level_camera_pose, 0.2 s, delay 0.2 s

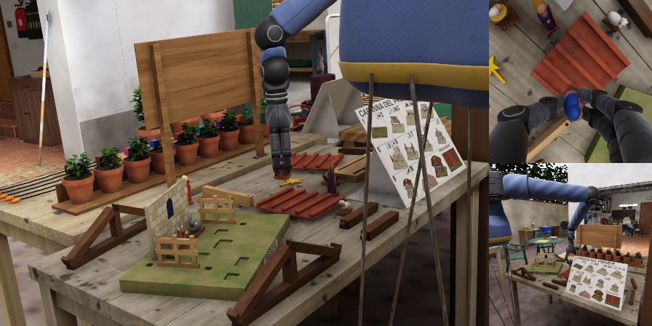R 67 427 1506, 0 100 -1, -2 -1 -100, 15, tips 0 -18 176, 15 19 178, -15 19 178. Base. Camera 554, -2 26 96, 100 9 0
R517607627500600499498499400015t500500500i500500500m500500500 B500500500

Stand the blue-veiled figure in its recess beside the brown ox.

R503601605501600499539499408000t500514494i500489496m500489496
